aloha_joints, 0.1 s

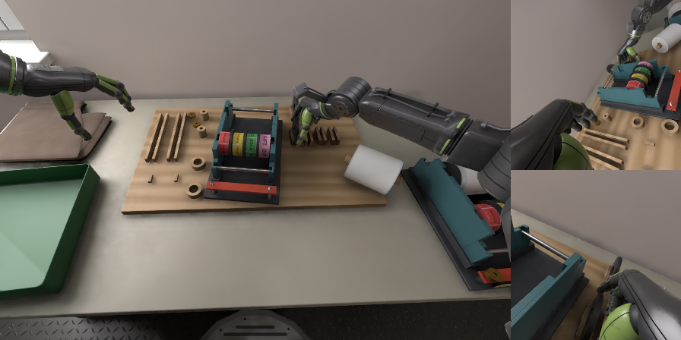R joints 77 35 -87 78 63 -45 55, 633 -120 61, -1 31 -95, 100 4 0, 59, tips 15 -4 124, 15 97 125, 6 44 74, -10 40 66, -22 39 60. L joints 51 66 -29 100 99 -73 -19, 488 303 220, 6 -19 -98, -70 69 -18, 84, tips 15 3 124, 21 -96 125, 4 -97 125, -13 -96 121, -27 -95 107. Torso joints 344. Base. Head 0 52. Camera 98 1 546, 62 0 -78, 0 -100 0
[0.883, 1.151, -0.498, 1.740, 1.719, -1.274, -0.324, 0.88, 0.015, 0.003, 0.124, 0.021, -0.096, 0.125, 0.004, -0.097, 0.125, -0.013, -0.096, 0.121, -0.027, -0.095, 0.107, 1.336, 0.609, -1.515, 1.359, 1.100, -0.792, 0.964, 0.62, 0.015, -0.004, 0.124, 0.015, 0.097, 0.125, 0.006, 0.044, 0.074, -0.010, 0.040, 0.066, -0.022, 0.039, 0.060, 0.344, 0.000, 0.000, 0.000, -0.001, 0.900]

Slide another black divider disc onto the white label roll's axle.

[0.883, 1.151, -0.498, 1.740, 1.719, -1.274, -0.324, 0.88, 0.015, 0.004, 0.124, 0.021, -0.096, 0.125, 0.004, -0.097, 0.126, -0.013, -0.097, 0.121, -0.028, -0.098, 0.106, 1.336, 0.608, -1.515, 1.360, 1.099, -0.792, 0.966, 0.60, 0.015, -0.001, 0.124, 0.015, 0.095, 0.125, 0.006, 0.044, 0.074, -0.010, 0.040, 0.065, -0.021, 0.039, 0.059, 0.344, 0.000, 0.000, 0.000, -0.001, 0.900]
